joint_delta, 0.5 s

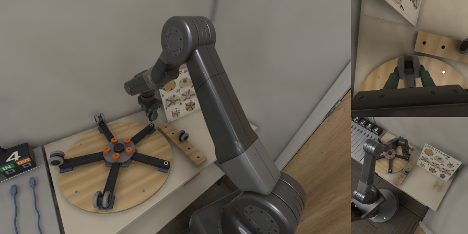R joints -17 55 68 -11 55 83, 677 88 108, 8 -14 -99, -86 -51 0, 44. Torso joints 462. Base. Camera 14 311 641, 69 -39 -61, -43 -90 9

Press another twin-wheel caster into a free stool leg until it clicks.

R500516504497481505481 B500500500
